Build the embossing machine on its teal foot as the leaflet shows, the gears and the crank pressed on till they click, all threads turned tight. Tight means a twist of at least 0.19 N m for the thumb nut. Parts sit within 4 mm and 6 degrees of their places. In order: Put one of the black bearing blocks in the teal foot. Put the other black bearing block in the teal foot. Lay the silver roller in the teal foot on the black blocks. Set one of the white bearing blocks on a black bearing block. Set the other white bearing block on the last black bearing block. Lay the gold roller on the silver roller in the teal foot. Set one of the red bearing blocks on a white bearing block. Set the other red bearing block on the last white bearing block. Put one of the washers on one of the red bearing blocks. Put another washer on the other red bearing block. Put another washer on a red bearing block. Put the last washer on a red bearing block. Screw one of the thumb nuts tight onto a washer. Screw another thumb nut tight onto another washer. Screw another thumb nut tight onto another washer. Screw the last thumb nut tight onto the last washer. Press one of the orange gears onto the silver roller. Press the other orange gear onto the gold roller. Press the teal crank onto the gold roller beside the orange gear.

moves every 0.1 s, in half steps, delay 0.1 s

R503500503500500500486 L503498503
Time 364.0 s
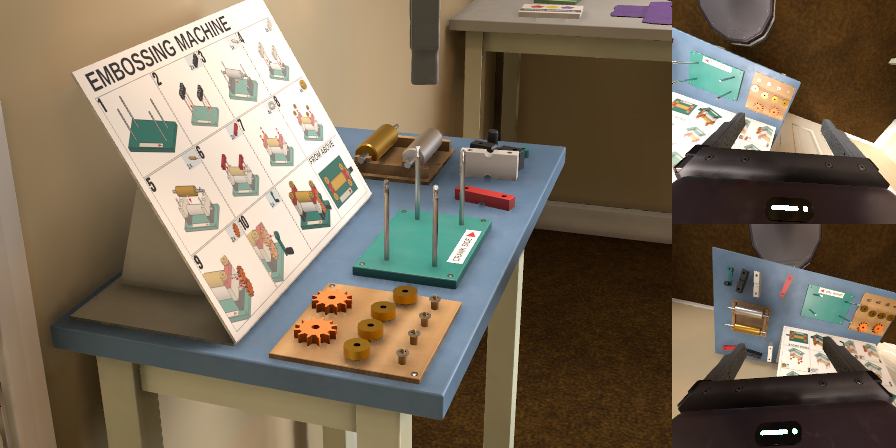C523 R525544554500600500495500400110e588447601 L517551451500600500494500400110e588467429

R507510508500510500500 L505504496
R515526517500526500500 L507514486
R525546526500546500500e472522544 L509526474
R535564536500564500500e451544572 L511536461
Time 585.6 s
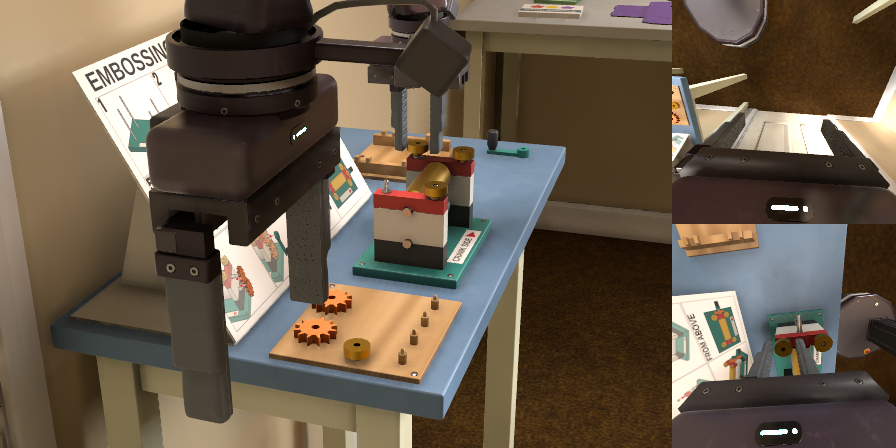C523 R522596530501600500596500473033e591498537 L490564357500600500465500406110e553474320

R503498500498392501500
R503498500500392500500e500504500
R503498500501392502500
R503500500500394500500e496506498
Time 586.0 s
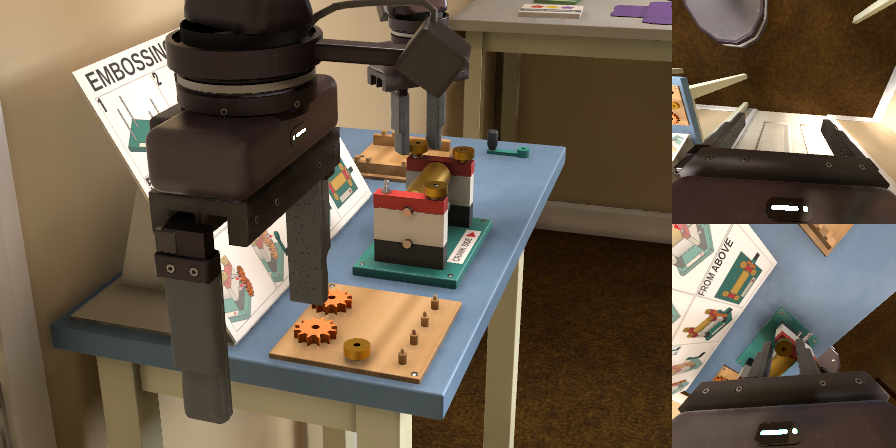C523 R522596530500600500585500553033e591498537 L490564357500600500465500406110e553475320

R503498500500394500500
R503500500500392500500e496504498
R502498499500392500500
R503500500500392500500e496504498
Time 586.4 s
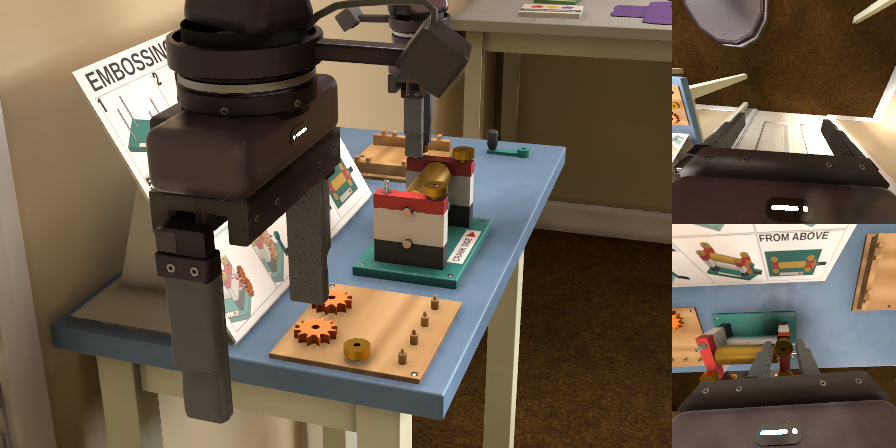C523 R522596530500600501519499598033e591498537 L490564357500600500465500406110e553475320

R503498500500392500500
R503500500500394500500e497506500
R502498499500392500500
R504500502499392498500e495504497
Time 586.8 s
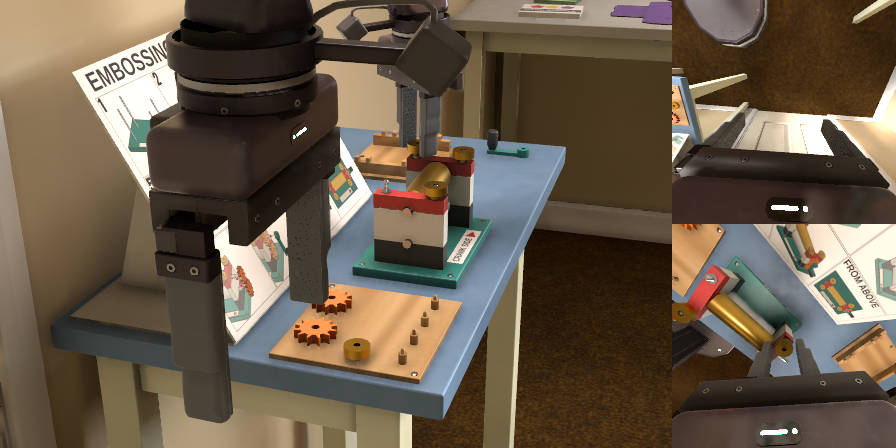C523 R522596529500600501441499581033e591498537 L490564357500600500465500406110e553475320

R501498502500396500500
R503498500500424500500
R503498500500452500500
R503500500500476500500
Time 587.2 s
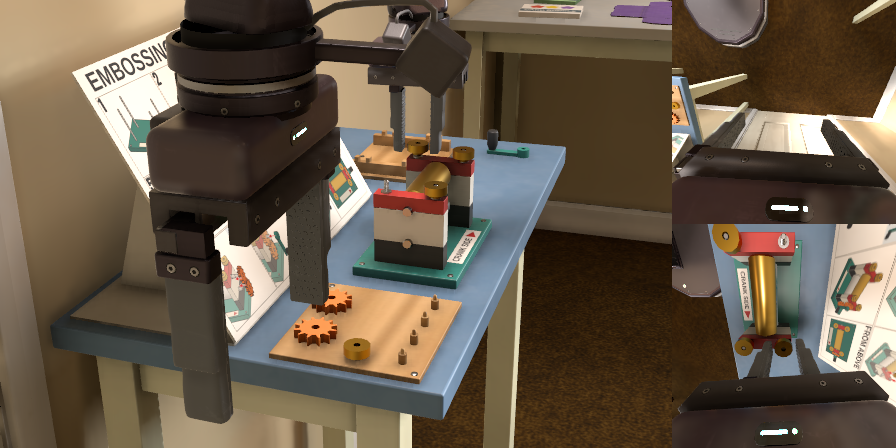C523 R522596530500600500402500521033e591497537 L490564357500600500465500406110e553475320

hold
R503498500
R503498500500502500484
hold
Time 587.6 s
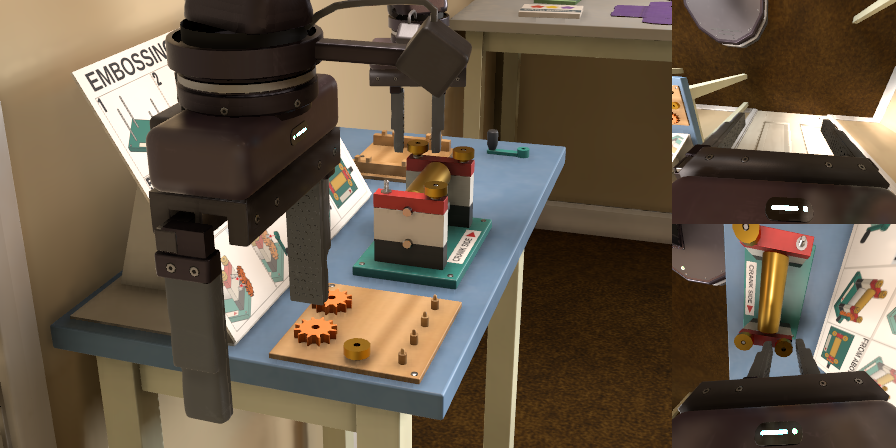C523 R522596530500600500401500511033e591496536 L490564357500600500465500406110e553475320

hold
hold
hold
hold
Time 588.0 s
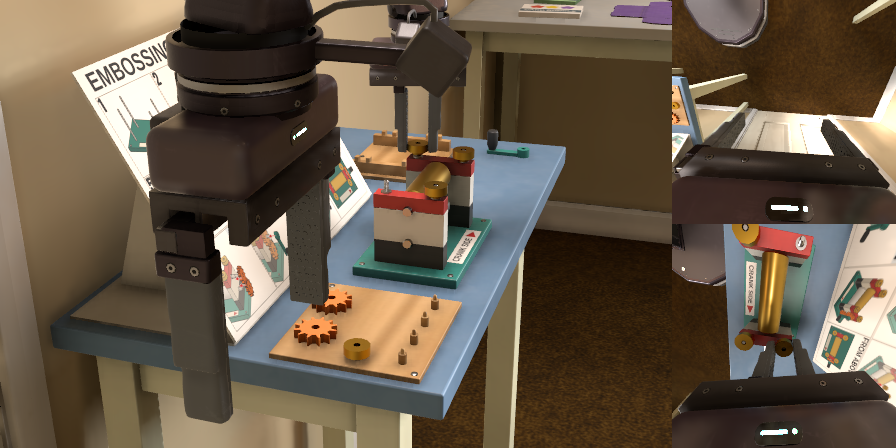C523 R522596530500600500401500511023e591496536 L490564357500600500465500406110e553475320

R503500500498506501500
R503500500498542501492
R503500500500582500500
R503500500500600500500
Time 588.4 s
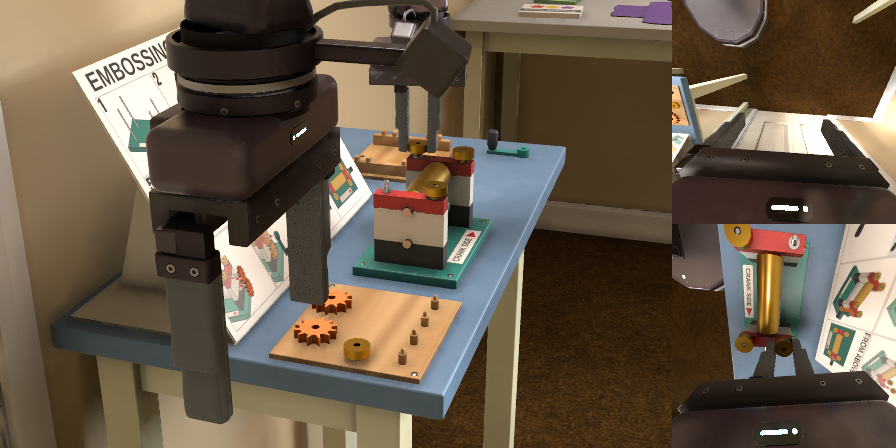C523 R522596530500600500403500525023e591497537 L490564357500600500465500406110e553475320

R503500500500602500500
R503500500500602500500
R503500500500602500500
R503500500500602500500
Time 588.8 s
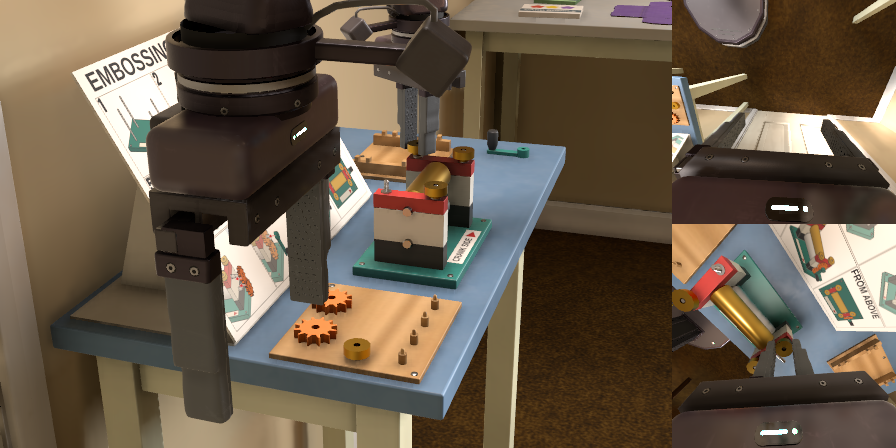C523 R522596530500600500448500585023e592502539 L490564357500600500465500406110e553475320

R503500500500600500500e498512501
R503500500500602500500e493498495
R503500500500602500500
R503500500500602500500e495502497
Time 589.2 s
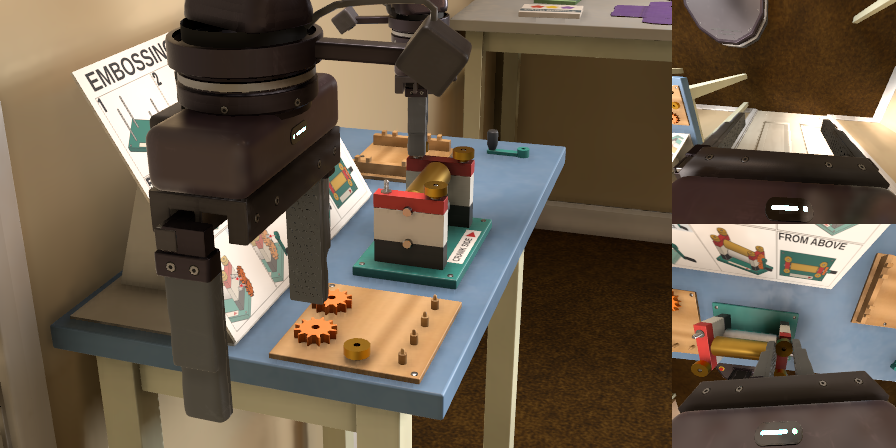C523 R522596530500600500523500597023e592504539 L490564357500600500465500406110e553475320

R503500500500602500500e493496495
R503500500500602500500
R503500500500602500500e495502497
R503500500500602500500
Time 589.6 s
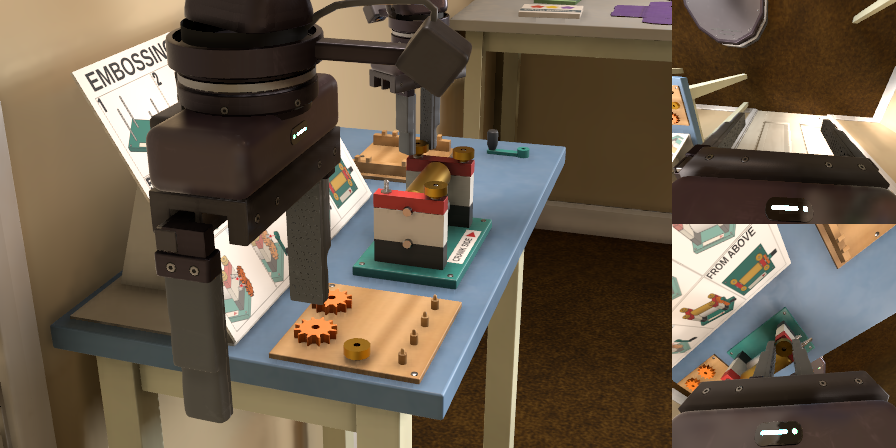C523 R522596530500600500585500553023e592505539 L490564357500600500465500406110e553475320

R503500500500602500500e493498495
R503500500500602500500
R503500500500602500500e495502497
R502500499500600500500e493498495
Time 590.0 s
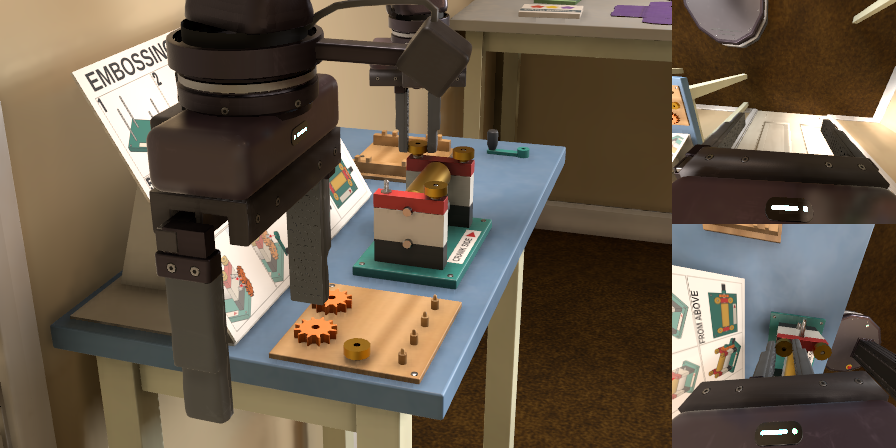C523 R522596530500600500597500478023e592505539 L490564357500600500465500406110e553475320

R502500499500600500500
R502500499500602500500e495502497
R503500500500602500500
R502500499500602500500e495502497
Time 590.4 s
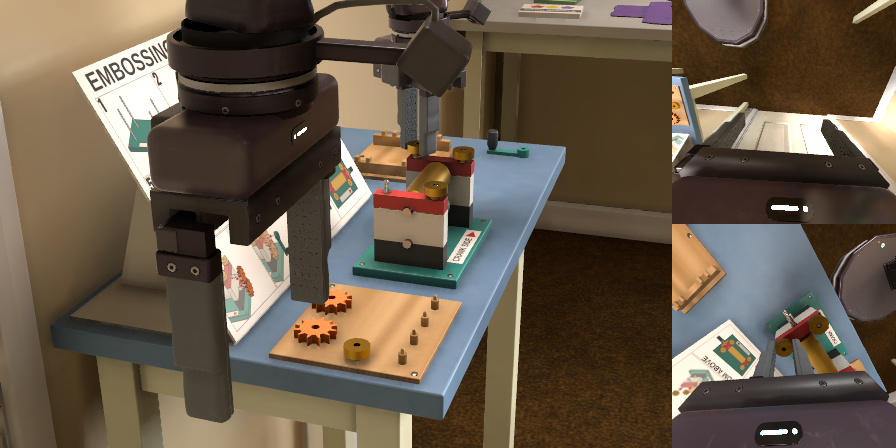C523 R522596530500600500554500416023e592504539 L490564357500600500465500406110e553475320

R503500500500602500500e493496495
R502500499500602500500
R503500500500602500500e495502497
R503500500500602500500
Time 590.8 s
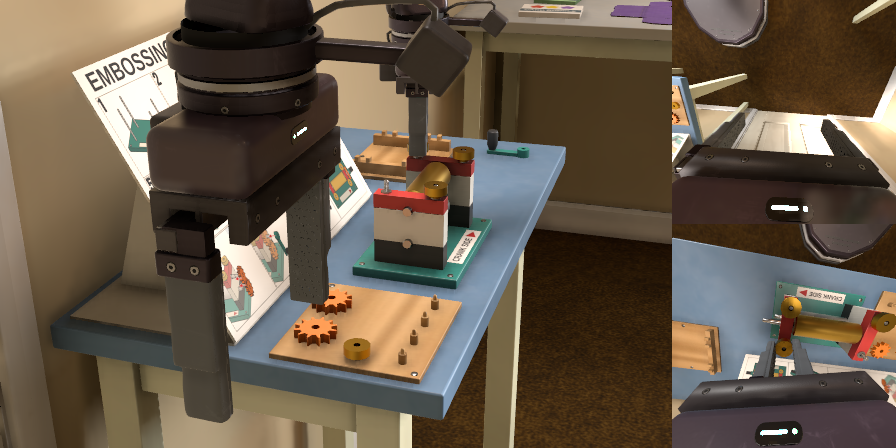C523 R522596530500600500479500402023e592505539 L490564357500600500465500406110e553474320

R503500500500598500500e497512500
R503500500500574500500
R503500500500546500500
R503500500500524500500
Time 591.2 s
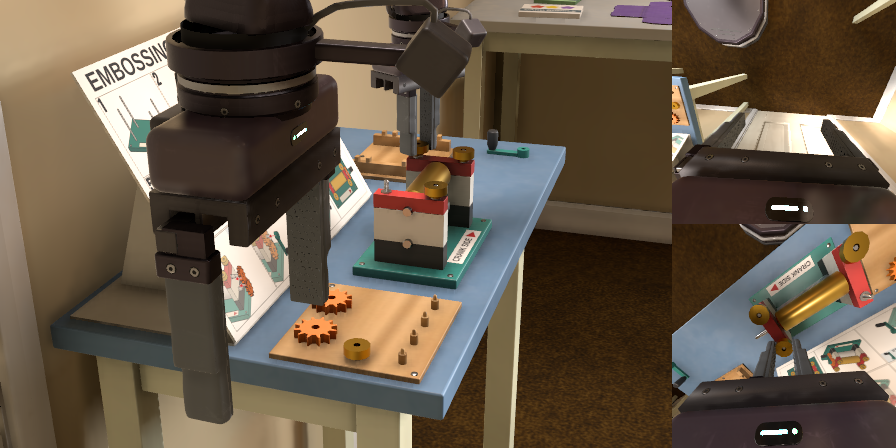C523 R522596530500600500422500438023e593506540 L490564357500600500465500406110e553475320

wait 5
R503502500
hold
hold
R503502500500500500510
hold
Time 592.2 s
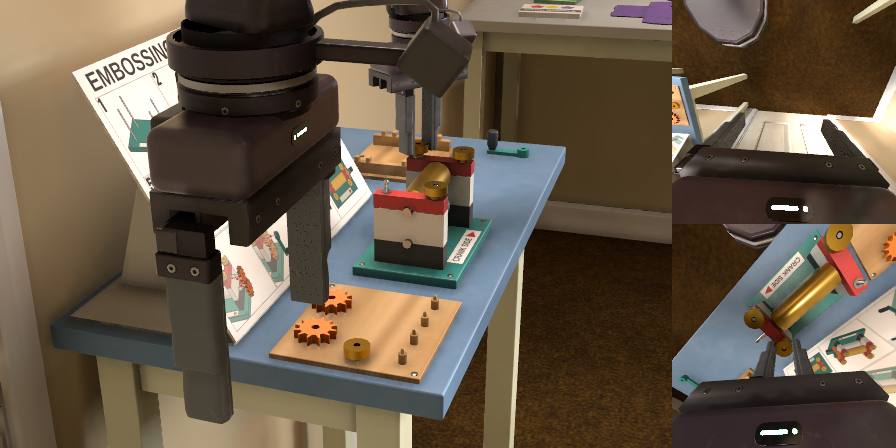C523 R522596530500600500416500446023e593507540 L490564357500600500465500406110e553475320

hold
hold
hold
hold
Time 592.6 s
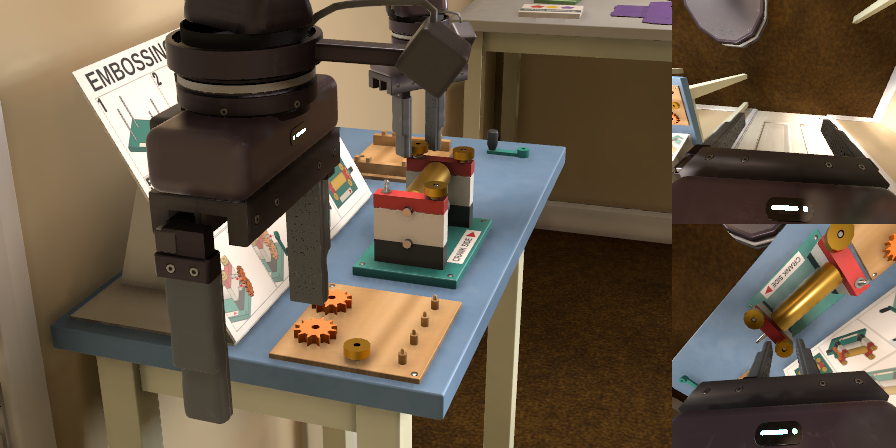C523 R522597530500600500416500447033e593507540 L490564357500600500465500406110e553475320

R503498500500474500500
R503498500500430500500e491486492
R502498499500402500500
R502498499498394501500
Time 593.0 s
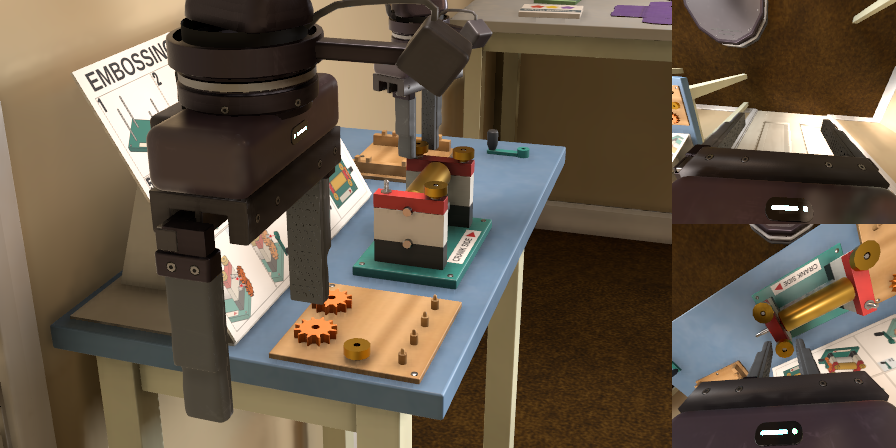C523 R522597530501600500439500421033e592506540 L490564357500600500465500406110e553474320

R503498500498394501500e492480491
R503498503501394502500
R503498500501392502500
R503500500500392500500
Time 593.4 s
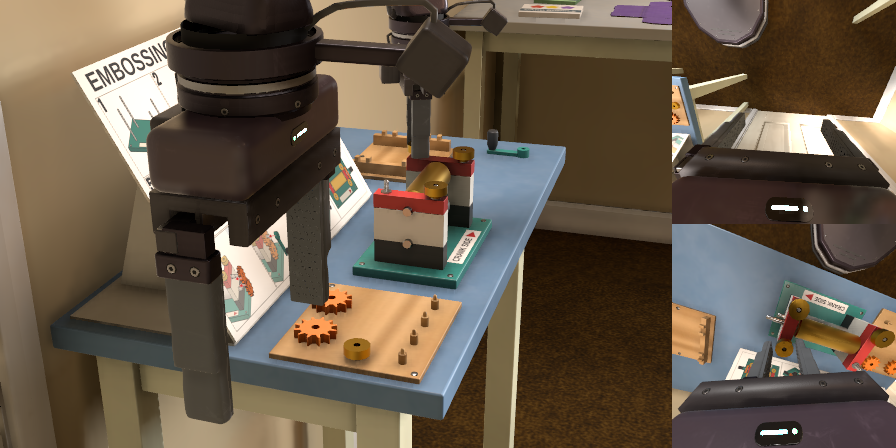C523 R522597530500600500516500401033e592501538 L490564357500600500465500406110e553475320

R503498500500394500500e489480488
R503498500500392500500e489490491
R503498500500392500500
R503500500500392500500e495504497
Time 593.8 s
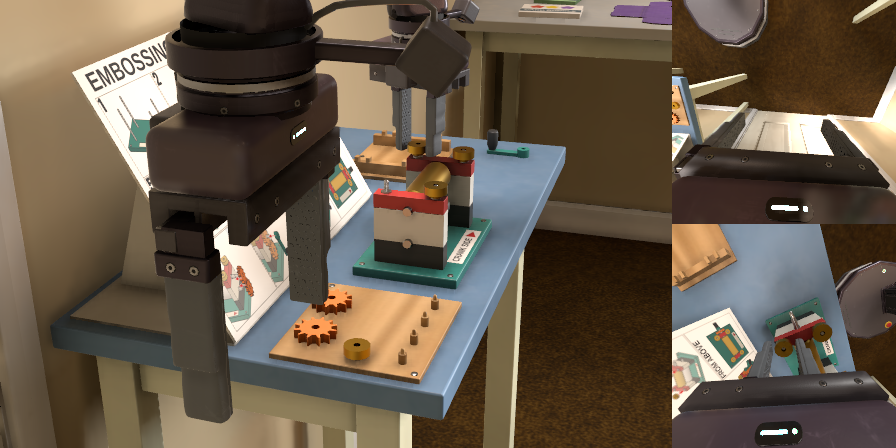C523 R522597530500600500584500445033e591498537 L490564357500600500465500406110e553474320

R501498502500394500500
R501498502500394500500e496504498
R502498499501392502500
R503500500500392500500e496504498
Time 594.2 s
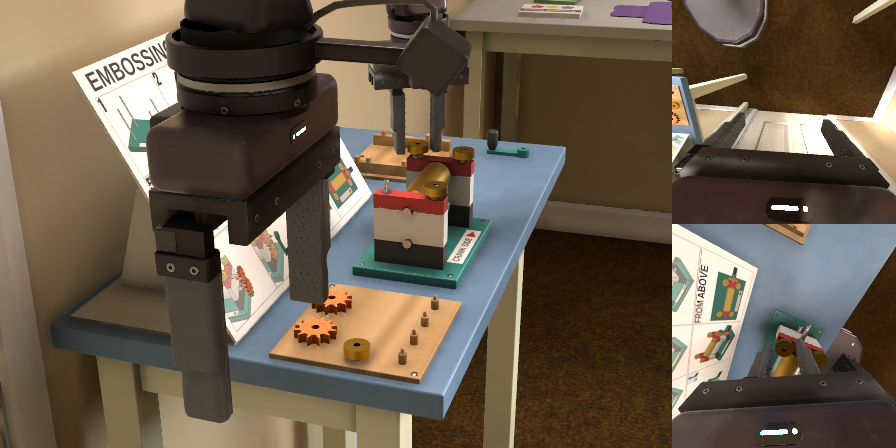C523 R522597530500600500597500524033e591498537 L490564357500600500465500406110e553475320

R503498500500392500500e498510501
R503500500500392500500
R503500500500394500500e495502497
R503498500500394500500
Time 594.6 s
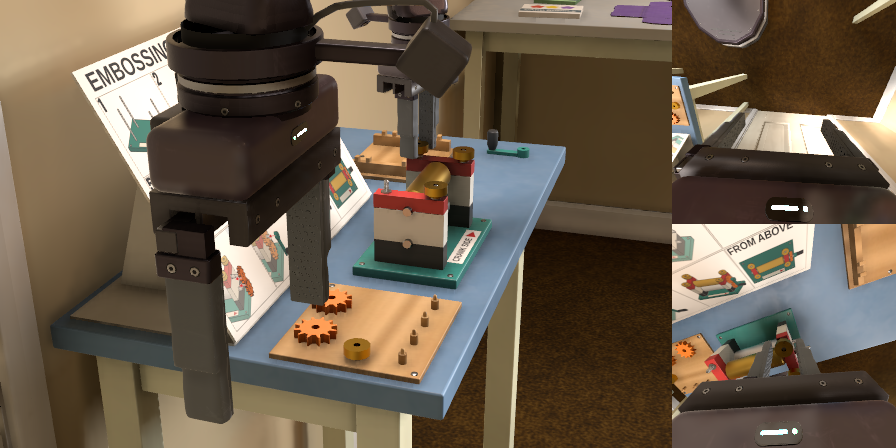C523 R522597530500600501548499588033e591498537 L490564357500600500465500406110e553475320

R503498500500392500500e496504498
R502498499498392501500
R503500500500392500500e496504498
R503498500500392500500
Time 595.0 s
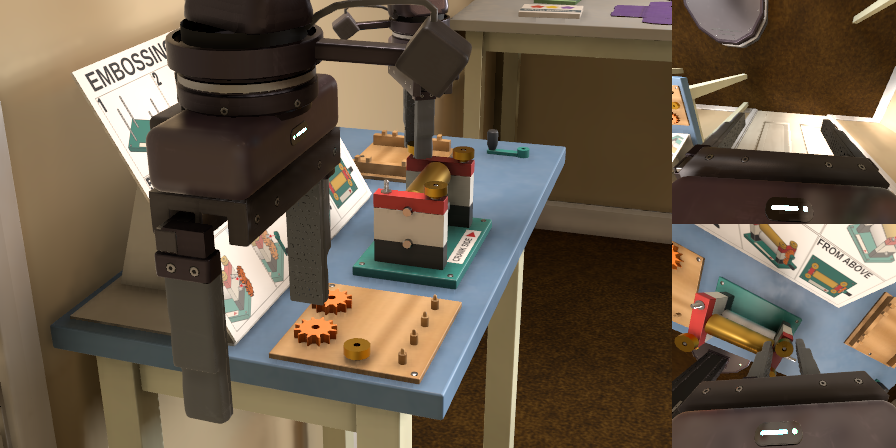C523 R522597530500600500469500595033e591498537 L490564357500600500465500406110e553475320

R503500500500392500500e496504498
R503498500500392500500
R504500502500410500500e496504498
R503498500500438500500
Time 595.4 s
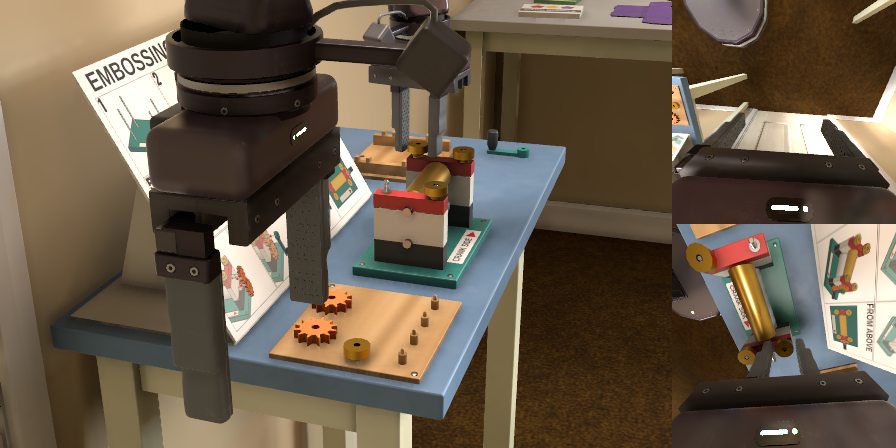C523 R522597530500600500410500543033e591497537 L490564357500600500465500406110e553475320

R503500500500466500500e493508498
R500498500500486500500
hold
hold
